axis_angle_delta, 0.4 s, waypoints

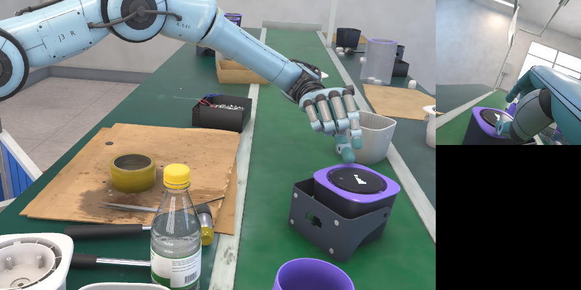R 621 662 139, 72 -28 -63, 46 -48 75, 25, tips 18 26 148, 18 85 149, 7 52 88, -12 48 79, -25 46 71. Camera 1038 7 448, -71 58 -40, 62 79 5

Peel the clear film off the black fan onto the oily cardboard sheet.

position: 0.0 -0.1 -0.4; rotation: 0.72 0.70 0.00 5.4; gripper: 1.7; thumb: 0.0 0.5 0.0; index: 0.0 -0.6 0.0; middle: 0.0 0.0 0.0; ring: 0.0 0.0 0.1; little: 0.1 0.0 0.0
